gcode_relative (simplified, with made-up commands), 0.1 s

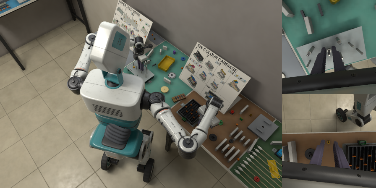R 67 -513 869, -14 13 -98, 68 73 0, 27. L 471 -15 848, 0 0 -100, -69 -73 0, 19. Base. Camera -597 -404 2150, 53 20 -82, 28 -96 -6

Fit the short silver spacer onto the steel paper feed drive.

T1 G91 G1 X0.0 Y0.0 Z-5.0
T2 G91 G1 X0.0 Y0.0 Z8.0 A0.0 B0.0 C0.0 S18.9
